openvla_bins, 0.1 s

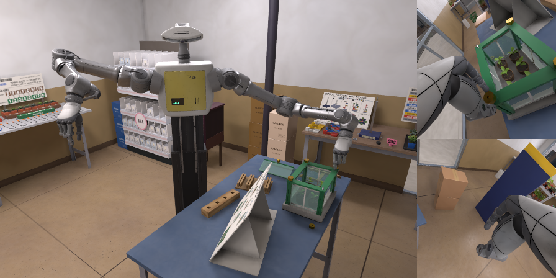R -537 3 1131, 2 93 37, -12 37 -92, 21, tips 14 24 134, 17 77 136, 7 47 80, -11 43 71. L 647 133 1421, 2 92 38, 50 -34 79, 19, tips 15 -26 135, 16 -74 136, 7 -49 69, -11 -46 63. Base. Camera 851, -2 -93 -37

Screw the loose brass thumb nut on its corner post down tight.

128 128 128 128 128 128 52 128 128 128 128 128 128 128 128 128 128 128 128 128 128 128 127 94 114 45 128 127 128 128 128 128 128 128 129 128 128 129 128 128 128
